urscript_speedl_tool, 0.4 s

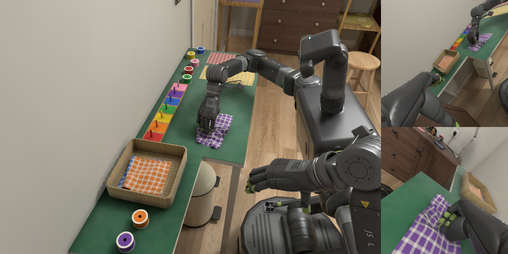R 83 763 847, 0 100 0, -32 0 -95, 0, tips 17 41 124, 21 55 124, 4 50 121, -12 60 122, -28 62 109. L 193 515 351, 0 100 0, 81 0 -59, 96, tips 15 12 123, 21 -106 124, 4 -106 125, -13 -107 122, -28 -104 102. Base. Camera 1598, 0 67 75, 100 1 0

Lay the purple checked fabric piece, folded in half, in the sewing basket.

speedl(in_tool([0.000, 0.000, -0.047, 0.00, 0.00, 0.00]), a=5) # right
rq_move(255) # right
set_thumb([0.001, -0.013, 0.004]) # right
set_index([0.000, 0.000, 0.000]) # right
set_middle([0.000, 0.000, 0.000]) # right
set_ring([0.000, 0.000, 0.000]) # right
set_little([0.000, 0.000, 0.000]) # right
speedl(in_tool([0.000, -0.001, 0.000, 0.00, 0.00, 0.00]), a=5) # left
rq_move(0) # left
set_thumb([0.000, 0.000, 0.000]) # left
set_index([0.000, 0.000, 0.000]) # left
set_middle([0.000, 0.000, 0.000]) # left
set_ring([0.000, 0.000, 0.000]) # left
set_little([0.000, 0.000, 0.000]) # left
set_base([0.000, 0.000, 0.000])
